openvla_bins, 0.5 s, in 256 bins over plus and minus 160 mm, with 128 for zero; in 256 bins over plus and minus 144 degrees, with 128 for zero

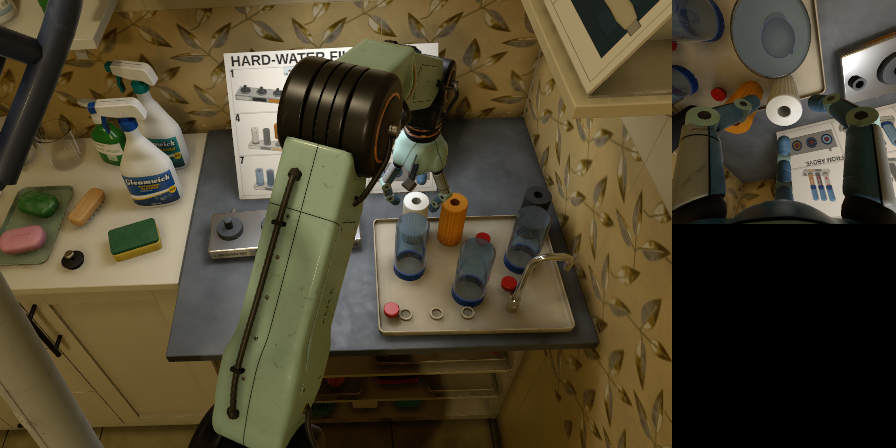R 148 -55 1056, 5 64 77, -68 -54 50, 62, tips 0 -39 147, 34 20 146, -34 20 146. Base. Camera 910, -4 -64 -77

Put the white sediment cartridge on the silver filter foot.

129 143 146 128 128 129 111 128 128 128 128 128 128 128 128 128 128 128 128
